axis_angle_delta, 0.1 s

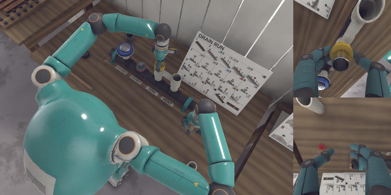R 363 -359 164, 1 1 -100, -4 100 1, 40, tips 0 -29 145, 12 28 147, -12 28 147. L 524 -43 216, 1 1 -100, -90 -44 -2, 46, tips 0 32 145, 12 -32 146, -12 -31 146. Base. Camera -20 -383 1101, 36 28 -89, 62 -78 1

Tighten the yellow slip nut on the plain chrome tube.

right position: 0.0 0.0 0.0; gripper: 4.0; thumb: 0.0 0.0 0.0; index: 0.0 0.0 0.0; middle: 0.0 0.0 0.0
left position: 0.0 0.0 -0.1; rotation: -0.47 0.48 -0.75 0.1; gripper: 3.3; thumb: 0.0 -0.1 0.0; index: 0.0 0.1 0.0; middle: 0.0 0.1 0.0
